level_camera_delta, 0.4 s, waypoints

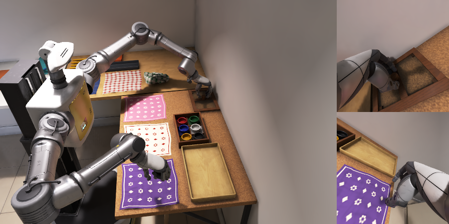R -76 898 697, 0 100 0, 100 0 -7, 36, tips 13 15 134, 16 87 135, 7 47 80, -11 43 71. L 180 983 1375, 0 100 1, -99 0 -13, 31, tips 15 -27 134, 25 -74 135, 6 -74 135, -11 -75 131. Base. Camera 1805, -2 63 78, 100 4 0

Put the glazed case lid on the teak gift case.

R500500500500500500499t500499500i500500500m500500500r500500500 L500500500500500500487t501494500i500508500m500508500r500508500
